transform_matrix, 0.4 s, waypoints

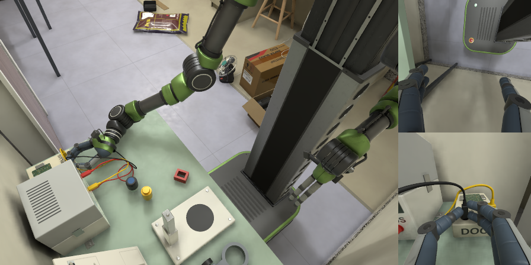R 677 -323 54, 100 -2 -9, -1 -100 6, 6, tips 0 -11 145, 12 12 147, -12 12 147. L 91 221 72, 20 0 -98, -98 0 -20, 126, tips 0 75 145, 12 -74 147, -12 -74 147. Base. Camera 624 283 873, -38 -46 -81, -81 59 4
right matrix: 0.092 -0.013 0.996 0.677 0.056 -0.998 -0.018 -0.323 0.994 0.057 -0.091 0.054; gripper: 0.006; thumb: 0.000 -0.011 0.145; index: 0.012 0.012 0.147; middle: -0.012 0.012 0.147
left matrix: 0.001 -0.980 0.200 0.091 -1.000 -0.002 -0.005 0.221 0.005 -0.200 -0.980 0.072; gripper: 0.126; thumb: 0.000 0.075 0.145; index: 0.012 -0.074 0.147; middle: -0.012 -0.074 0.147
base: 0.000 0.000 0.000

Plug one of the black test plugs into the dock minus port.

right matrix: 0.107 -0.012 0.994 0.677 0.054 -0.998 -0.017 -0.324 0.993 0.055 -0.106 0.052; gripper: 0.000; thumb: 0.000 0.012 0.133; index: 0.012 -0.007 0.139; middle: -0.012 -0.008 0.138
left matrix: 0.001 -0.980 0.197 0.093 -1.000 -0.002 -0.004 0.220 0.004 -0.197 -0.980 0.072
